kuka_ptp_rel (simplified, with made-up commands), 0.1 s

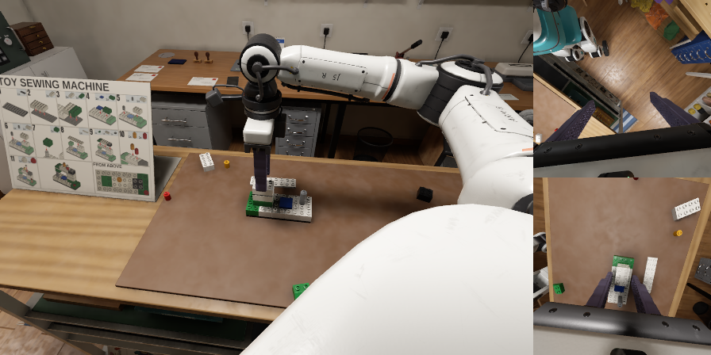R joints 81 64 -76 104 -93 97 0, 445 -337 978, 0 0 -100, 64 -77 0, 44. L joints 2 132 25 95 137 -106 21, 332 376 1275, 0 0 -100, 0 100 0, 128. Torso joints 398. Base. Head -43 43. Camera 131 -56 1372, 54 -50 -68, -68 -73 0

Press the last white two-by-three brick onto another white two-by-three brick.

R: GRIP(12.5)
